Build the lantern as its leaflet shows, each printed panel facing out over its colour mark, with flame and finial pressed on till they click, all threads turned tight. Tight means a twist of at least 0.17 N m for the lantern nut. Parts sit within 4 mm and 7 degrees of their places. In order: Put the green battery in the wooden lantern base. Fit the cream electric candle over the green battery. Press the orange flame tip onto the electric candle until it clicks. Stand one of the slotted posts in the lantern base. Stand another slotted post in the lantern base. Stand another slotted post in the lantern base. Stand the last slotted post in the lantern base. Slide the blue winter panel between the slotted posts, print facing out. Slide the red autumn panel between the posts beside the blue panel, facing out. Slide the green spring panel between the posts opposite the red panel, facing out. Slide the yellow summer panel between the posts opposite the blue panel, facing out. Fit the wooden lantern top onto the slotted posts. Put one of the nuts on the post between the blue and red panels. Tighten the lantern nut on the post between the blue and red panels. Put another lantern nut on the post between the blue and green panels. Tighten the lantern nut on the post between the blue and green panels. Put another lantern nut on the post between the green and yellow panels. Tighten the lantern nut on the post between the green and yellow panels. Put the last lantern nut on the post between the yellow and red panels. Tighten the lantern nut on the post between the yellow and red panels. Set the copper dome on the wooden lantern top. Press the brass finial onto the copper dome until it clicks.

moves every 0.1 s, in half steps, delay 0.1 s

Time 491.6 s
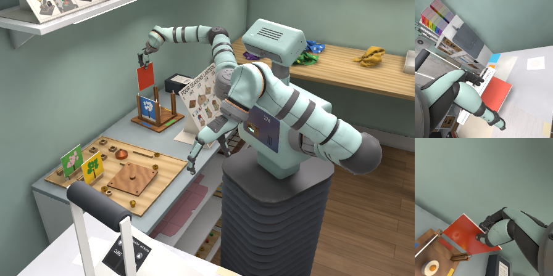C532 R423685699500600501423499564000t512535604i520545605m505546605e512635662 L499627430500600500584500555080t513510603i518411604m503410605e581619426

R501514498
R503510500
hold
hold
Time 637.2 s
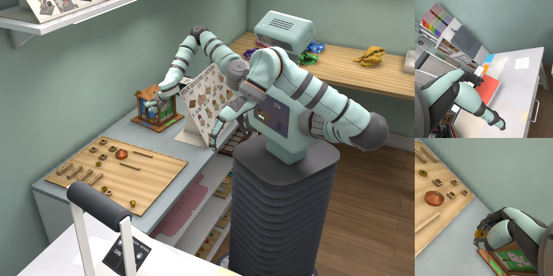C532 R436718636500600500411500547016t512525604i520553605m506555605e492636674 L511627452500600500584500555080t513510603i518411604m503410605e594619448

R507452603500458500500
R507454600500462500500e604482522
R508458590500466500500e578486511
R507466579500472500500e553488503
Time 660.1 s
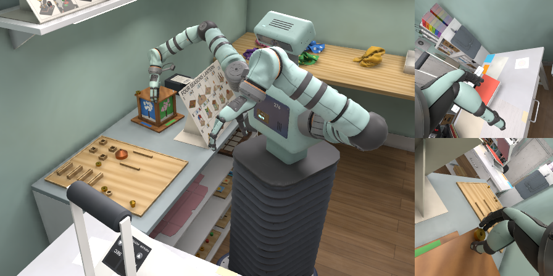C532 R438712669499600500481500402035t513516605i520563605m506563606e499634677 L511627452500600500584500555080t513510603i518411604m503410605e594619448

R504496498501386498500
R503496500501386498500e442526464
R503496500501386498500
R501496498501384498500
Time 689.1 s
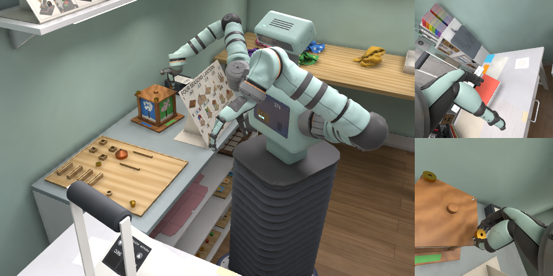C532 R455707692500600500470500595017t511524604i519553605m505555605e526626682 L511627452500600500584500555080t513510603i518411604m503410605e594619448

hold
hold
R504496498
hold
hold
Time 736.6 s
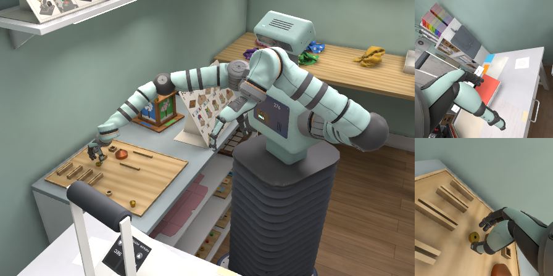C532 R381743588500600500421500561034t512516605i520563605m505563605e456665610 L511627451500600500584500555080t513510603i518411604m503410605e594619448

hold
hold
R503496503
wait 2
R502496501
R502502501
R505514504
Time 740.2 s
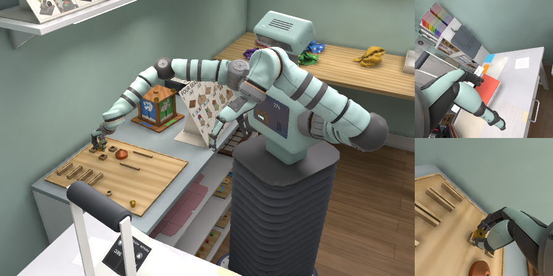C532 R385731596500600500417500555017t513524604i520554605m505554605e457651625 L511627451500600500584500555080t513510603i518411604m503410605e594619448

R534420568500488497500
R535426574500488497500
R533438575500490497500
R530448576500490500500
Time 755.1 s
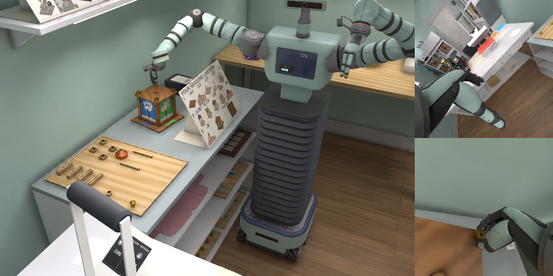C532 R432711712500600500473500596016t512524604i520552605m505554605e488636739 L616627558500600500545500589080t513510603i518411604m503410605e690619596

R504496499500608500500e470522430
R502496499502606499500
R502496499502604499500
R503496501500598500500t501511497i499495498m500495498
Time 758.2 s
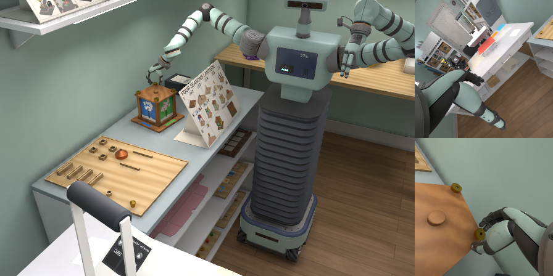C532 R433711711501600501401501514035t513515604i520563605m505563605e501633757 L616627558500600500545500589080t513510603i518411604m503410605e689619596

R499496504496442501500t500505500i500495500m500495500
R498494505497480503500t500505500i500495500m500495500
R499496503498498501500t500504500i500495500m500495500
Rt500504500i500495500m500495500
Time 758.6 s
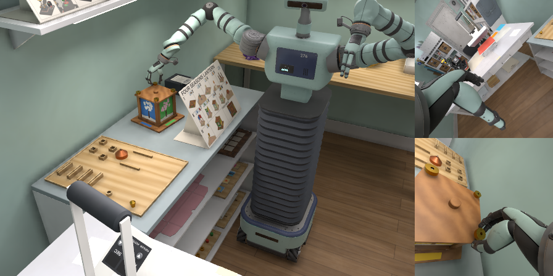C532 R432711711499600501406500467027t513519604i520559605m505559605e505633761 L616627558500600500545500589080t513510603i518411604m503410605e689619596

Rt500504500i500495500m500495500
Rt500504500i500495500m500495500
Rt500499500i500499500m500497500
Rt500505499i500497499m500498499
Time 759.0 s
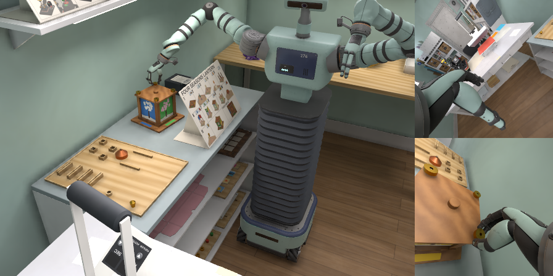C532 R432711712500600500405500468019t513522605i520555606m505554606e505633761 L616627558500600500545500589080t513510603i518411604m503410605e689619596

Rt501511497i499495498m500496498
R504498501500508500500t501516496i499493498m500494497
R504498501501544497500
R503496501502584499500t502515496i499492498m500493497e475502477
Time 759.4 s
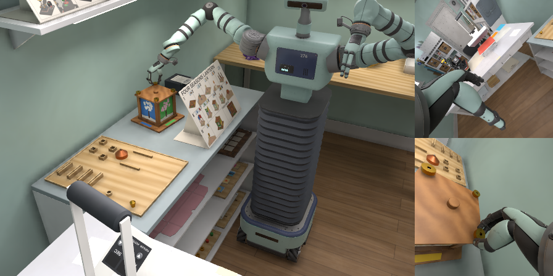C532 R432712712500600500403500475017t512524604i520554605m506553605e505633761 L616627558500600500545500589080t513510603i518411604m503410605e689619596

R500496500501602502500t503514496
R499496498501606502500m499492497
R502496499501606502500
R502496499503606501500
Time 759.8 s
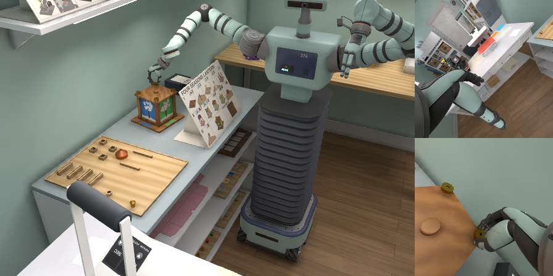C532 R432711712501600499412501548016t512524604i520554605m505553605e498633753 L616627558500600500545500589080t513510603i518411604m503410605e689619596

R503496501502608499500
R503496501502608499500
R502496499502606499500
R504496499502606499500
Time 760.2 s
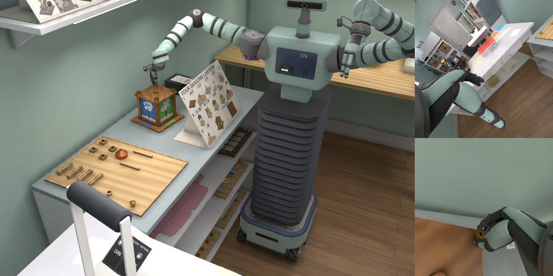C532 R432711712500600500474501597016t512524604i520554605m505552605e488636739 L616627558500600500545500589080t513510603i518411604m503410605e689619596

R504496499502606499500e473520431
R503496501502606499500
R502496499501606502500
R503496501501598502500t503511497i499494498m500495498
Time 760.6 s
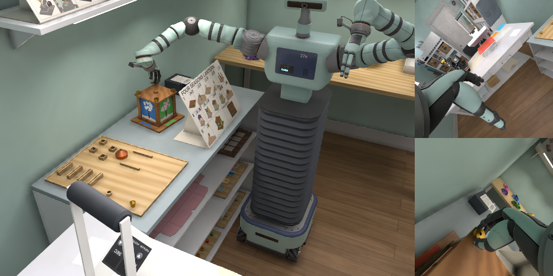C532 R432712711501600500552500585016t512524604i520554605m505552605e481641725 L616627558500600500545500589080t513510603i518411604m503410605e690619596

R503496501500558500500t501504499i500498499m500498499
R503496501500518500500t500499500i500501500m500501500
Rt500499500i500501500m500501500
Rt500498500i500502500m500502500
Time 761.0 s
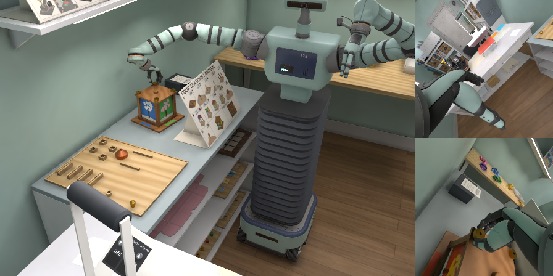C532 R432712711500600500580500561018t512523604i521554605m505553605e479646719 L616627558500600500545500589080t513510603i518411604m503410605e690619596

R504496501500500500500t500498500i500503500m500502500
Rt500495500i500506500m500506500
R503496501t500493500i499507500m500508500
Rt501495500
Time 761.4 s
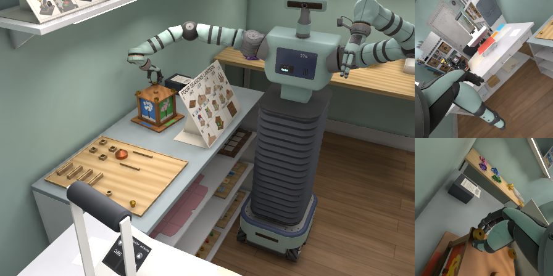C532 R432711711500600500580500561026t512519604i521559605m505558605e479646719 L616627558500600500545500589080t513510603i518411604m503410605e690619596

hold
hold
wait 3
R503496501500456500500
R503496503500412500500
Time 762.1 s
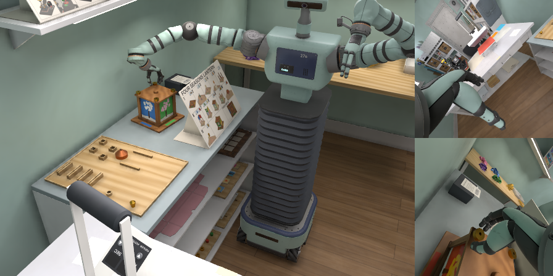C532 R432711711500600500580500561035t513515604i520563605m505563605e479646719 L616627558500600500545500589080t513510603i518411604m503410605e690619596

R505496502500396500500
R504496501500396500500
R503496501498396501500
R503496501498396501500
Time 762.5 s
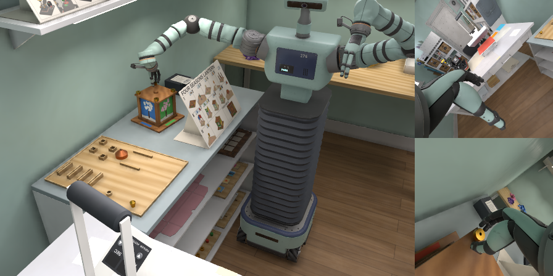C532 R432711712501600501518499598035t513515604i520563605m505563605e483639729 L616627558500600500545500589080t513510603i518411604m503410605e690619596

R503496501500398500500
R503498501500398500500
R503498501498396501500
R505496502497396499500e548492568
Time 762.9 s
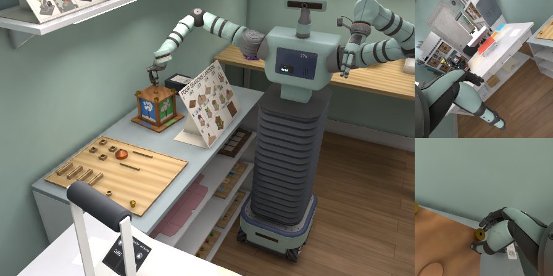C532 R432712712500600501442499582035t513515604i520563605m505563605e490635743 L616627558500600500545500589080t513510603i518411604m503410605e689619596

R505496502497398499500
R503498503497398499500
R501498504497396499500e545500548
R501498504497404499500t500504500i500497500m500497500
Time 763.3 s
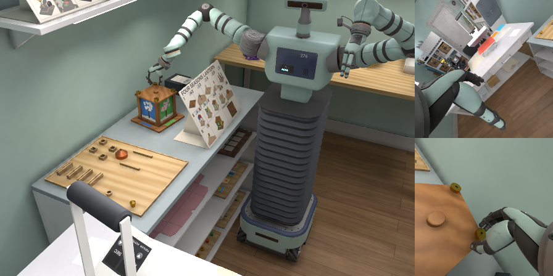C532 R432712711501600501401500516035t513515604i520563605m505563605e500633756 L616627558500600500545500589080t513510603i518411604m503410605e689619596

R499496504496442501500t500506500i500495500m500495500
Ri500495500
R501496502498498501500t500505500i500495500m500495500
R501496502t500504500i500495500m500495500
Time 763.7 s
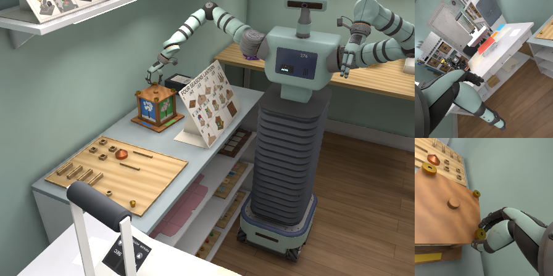C532 R432712712500600500405500470026t513520604i520559605m505559605e505633761 L616627558500600500545500589080t513510603i518411604m503410605e689619596

Rt500504500i500495500m500495500
Rt500504500i500495500m500495500
Rt500499500m500500499
Rt500505498i500497499m500497498
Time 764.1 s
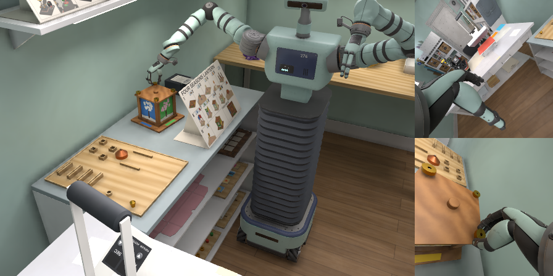C532 R432711712500600500405500470019t513523605i520554606m505555606e505633761 L616627558500600500545500589080t513510603i518411604m503410605e689619596

Rt501512496i499496498m500495497
R503498501500508500500t501514496i499495498m500494498
R504498501502544499500t500510498i499496499m500495499
R503496501502582499500e475504477
R500496500500602500500t501510497m500494498
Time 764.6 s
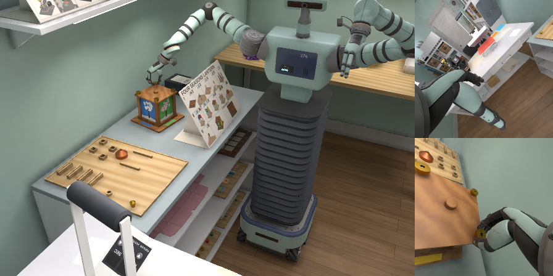C532 R432712712501600500401501484017t513524604i520553605m505555605e504633760 L616627558500600500545500589080t513510603i518411604m503410605e689619596

R500496500501606502500t501512497i499494499
R501496502501606502500t502513496i499494498m500493497
R503496501501606502500t502514496
R504496501502606499500
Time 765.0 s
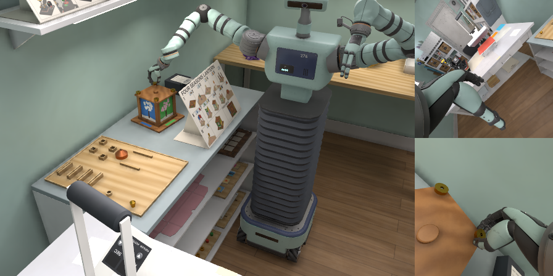C532 R432712712500600499418500557017t513524604i520553606m506555605e495634750 L616627557500600500545500589080t513510603i518411604m503410605e689619596

R504496501502606499500i499494498
R502496499502606499500
R502496499502606499500
R504496499502606499500e470522428
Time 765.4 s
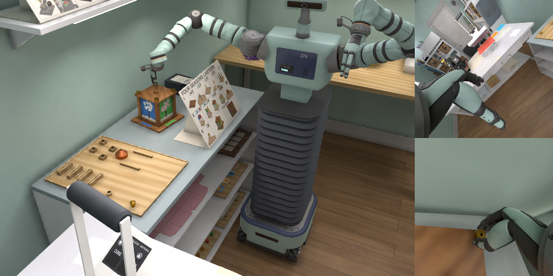C532 R432712712500600500474500597017t513524604i520553605m506554605e486638735 L616627558500600500545500589080t513510603i518411604m503410605e689619596

R504496501500606500500
R502494499501604502500
R503496501500596500500t502511497i499496499m499495498
R504496499500558500500t501504499i500499499m500498499
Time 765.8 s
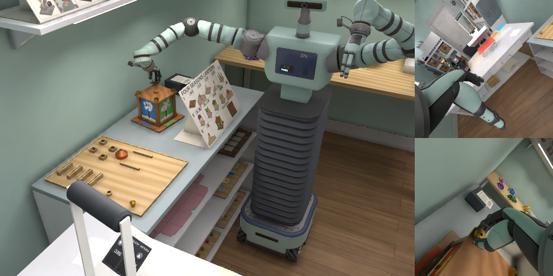C532 R432712712500600500561500579017t513524604i520553605m506554605e480643722 L616627558500600500545500589080t513510603i518411604m503410605e690619596

R504494499500520500500t500499500i500501500m500501500
Rt500498500i500501500
R503496501t500498500i500501500m500502500
Rt500498500i500502500m500502500
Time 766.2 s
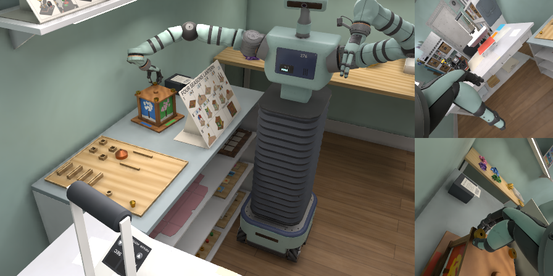C532 R432712711500600500580500560020t513523604i520555605m506556605e479646719 L616626558500600500545500589080t513510603i518411604m503410605e690619596

Rt500495500i500507500m500506500
Rt500494500i500509500m500506500
Ri500506500
hold
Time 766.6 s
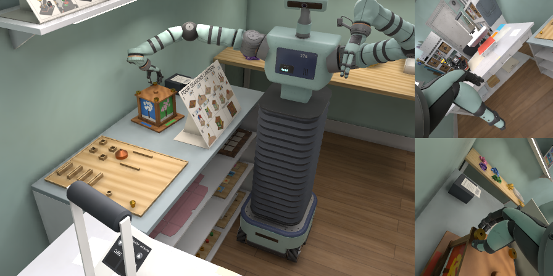C532 R432712711500600500580500560029t513519604i520560605m506561605e479646719 L616627558500600500545500589080t513510603i518411604m503410605e690619596

hold
hold
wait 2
R505496502500456500500
R505496502500412500500
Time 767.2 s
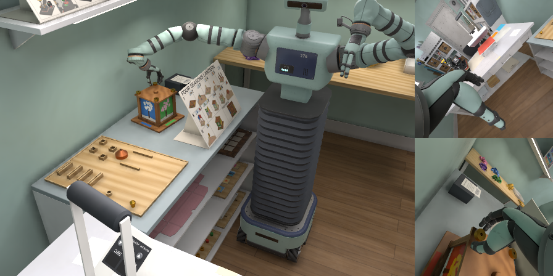C532 R432712712500600500577500564034t513516604i520563605m506563605e479646719 L616627558500600500545500589080t513510603i518411604m503410605e690619596

R504494501500398500500
R504494501500396500500
R503496501498396501500
R503498501498398501500
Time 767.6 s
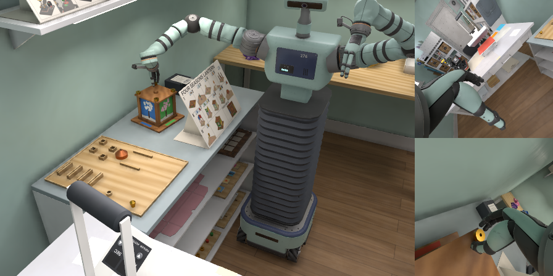C532 R432711712501600500509500600034t513516604i520563605m506563605e483640729 L616627558500600500545500589080t513510603i518411604m503410605e690619596

R503496501500400500500
R504496501500398500500
R505498502498398501500
R503496503498398501500e548492568
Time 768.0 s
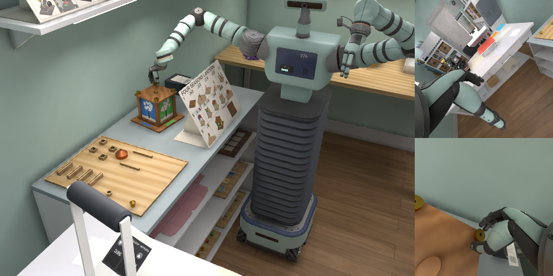C532 R432712711500600501436500576034t513516604i520563605m506563605e490635743 L616627558500600500545500589080t513510603i518411604m503410605e689619596

R503496503497398499500
R503498503497398499500
R503498503497398499500e546500549
R503498503497406499500t500503500i500497500m500497500
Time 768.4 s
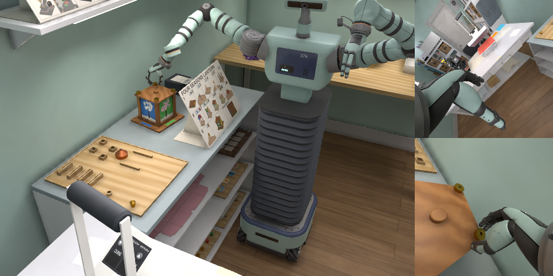C532 R433712711501600501400501508034t513516604i520563605m506563605e500633756 L616627558500600500545500589080t513510603i518411604m503410605e689619596

R499496504498442501500t500505500i500495500m500495500
Rt500505500i500495500
R501496502498498501500t500504500i500495500m500495500
Rt500504500i500495500m500495500
